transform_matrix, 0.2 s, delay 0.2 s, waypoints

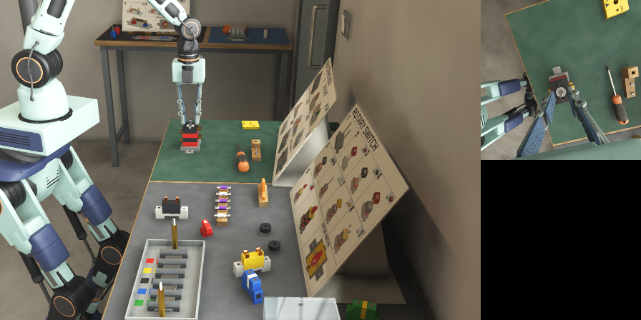R 390 222 102, 0 1 -100, 96 29 0, 30. Base. Camera 956 -1118 681, -25 86 -45, 96 30 2
matrix: -0.293 0.956 0.000 0.390 0.956 0.293 0.009 0.222 0.009 0.002 -1.000 0.102; gripper: 0.030
base: 0.000 0.000 0.000

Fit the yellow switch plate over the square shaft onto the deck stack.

matrix: 0.044 0.999 -0.004 0.421 0.999 -0.044 0.003 0.275 0.003 -0.004 -1.000 0.130; gripper: 0.065
base: 0.000 0.001 0.000
